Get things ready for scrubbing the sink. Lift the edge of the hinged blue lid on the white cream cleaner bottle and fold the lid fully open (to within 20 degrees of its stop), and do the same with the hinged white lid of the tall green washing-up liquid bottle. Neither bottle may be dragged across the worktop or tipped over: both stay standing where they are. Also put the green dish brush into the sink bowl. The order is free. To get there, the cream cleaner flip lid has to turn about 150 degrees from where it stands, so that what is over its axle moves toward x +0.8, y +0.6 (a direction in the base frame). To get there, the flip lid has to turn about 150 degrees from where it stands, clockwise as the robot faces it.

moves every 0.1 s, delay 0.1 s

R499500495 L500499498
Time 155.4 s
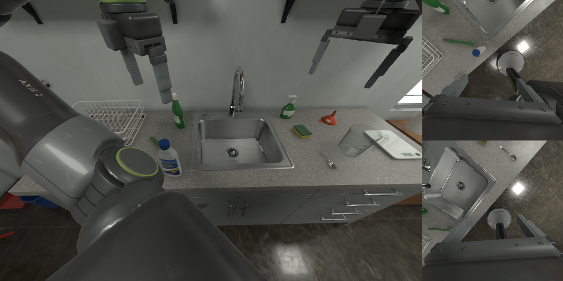C544 R582532344500600500572500431110e566503277 L470532328500600500572500431110e403501316

R500499495e501501501 L500497498
R500494496e501495501 L500492498e501494503
R499486496e501489501 L500486498e501487503
R499480495e503486502 L500479497e501480501
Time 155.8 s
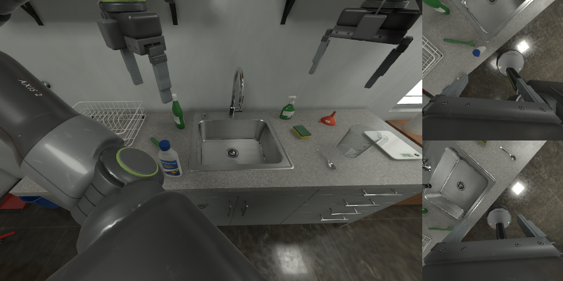C544 R582532344500600500572500431110e566504277 L470532328500600500572500431110e403502316

R499476495e503484502 L500474497e501474496
R500473495e502480501 L500472498e502471494
R500474495e501479500 L500474498e502474498
R500477496e500480500 L500476498e501478501
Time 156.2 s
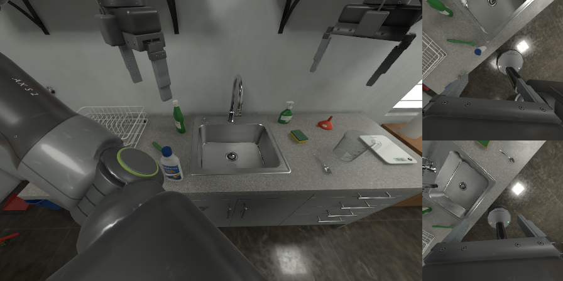C544 R582530344500600500572500431110e567505277 L470531328500600500572500431110e403500314

R499480496e501481501 L500479498e501481504
R499480497e500481501 L500479499e501481504
R500478497e501480501 L500477499e501479502
R500477496e501480501 L500477498e501478501
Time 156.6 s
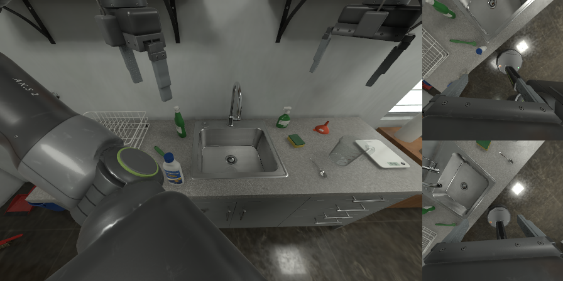C544 R582531344500600500572500431110e567505277 L470531328500600500572500431110e403501314

R500477495e500480501 L500477497e501479502
R500480495e501481501 L500479497e500483507
R499486495e498481501 L500485497e500491514
R499494496e498489501 L500493498e500497511
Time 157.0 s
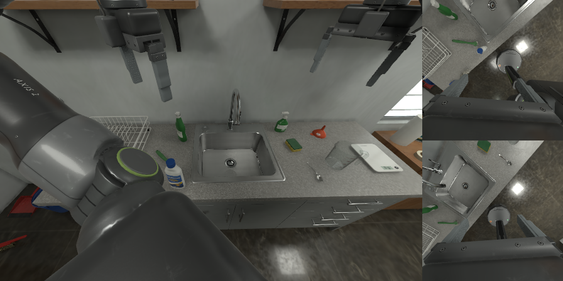C544 R582531344500600500572500431110e567505277 L470531328500600500572500431110e403501315

hold
hold
hold
hold
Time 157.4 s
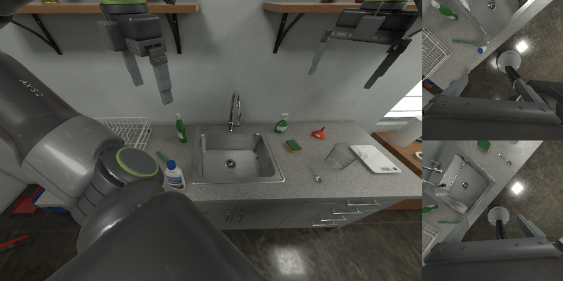C544 R582532344500600499572500431110e567503277 L470533328500600500572500431110e403502316

L500498497
L500499498
L501500499499498500500
L503502499496495499500
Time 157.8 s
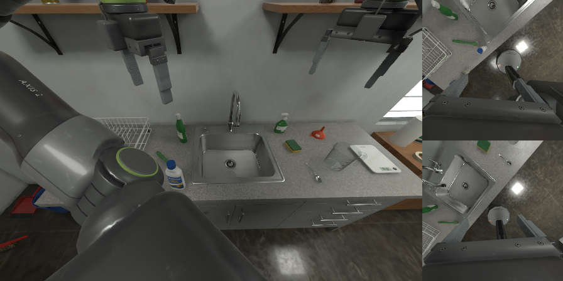C544 R582532344500600499572500431110e567504277 L471533328500600499573499432110e403501317

L506504498494492499500
L508507499491490499500
L509509499489486500500
L511511499486483500500
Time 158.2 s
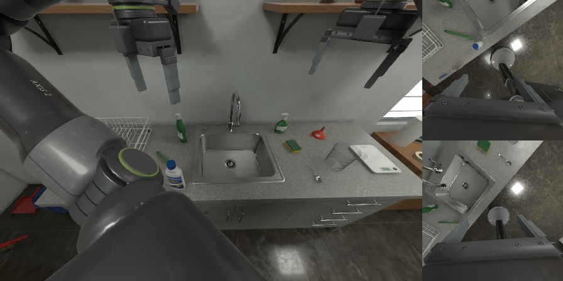C544 R582532344500600499572500431110e567504277 L474536328502599486583490445110e405503322

L513512498484480501500
L513514499481477502500
L514515499479473504500
L514517500477471507500
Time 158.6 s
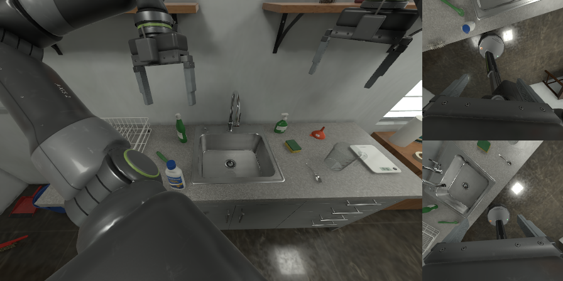C544 R582532344500600500572500431110e567504277 L479541329507593463595483475110e407508329

L514519501474469510500
L513520501472467512500e503527519
Re499499500 L512521502470466515500e500536519
L510522504468465519500e498534514
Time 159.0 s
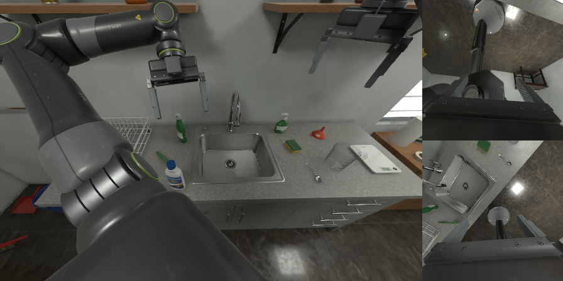C544 R582532344500600499572500431110e566504277 L486551331520570431594506533110e408520338

L507524506466465522500e496534509
L505526507464465524500
L503528508462466526500
L500530509460468528500
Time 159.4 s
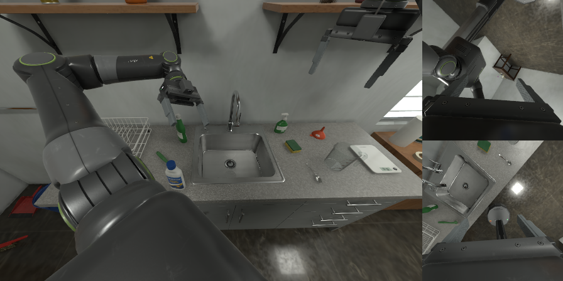C544 R582532344500600499572500431110e566503276 L490562334539541418562555557110e407529339

L496532510459470529500
L491533511458472528500
L487535512458474527500
L484536511457475526500
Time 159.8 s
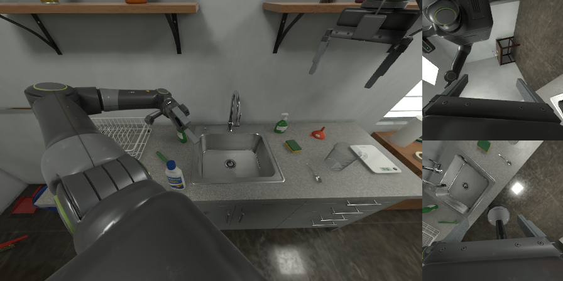C544 R582532344500600499572500431110e566503276 L487579341568508427501599513110e399548334

L481536509458477524500
L478537507459479522500
L476536505461481520500
L474533503464483517500
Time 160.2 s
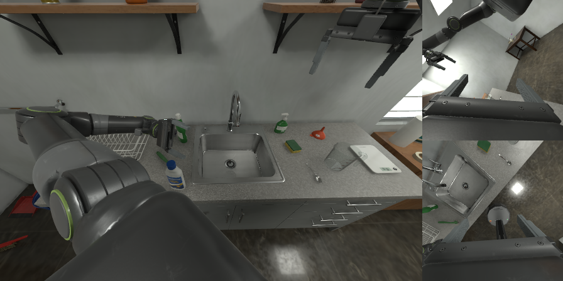C544 R582532344500600499572500431110e567503277 L478596346588496453476582447110e391557323

L474531501467484515500
L474528499470485513500
L476524498474487510500
L478520497478489508500
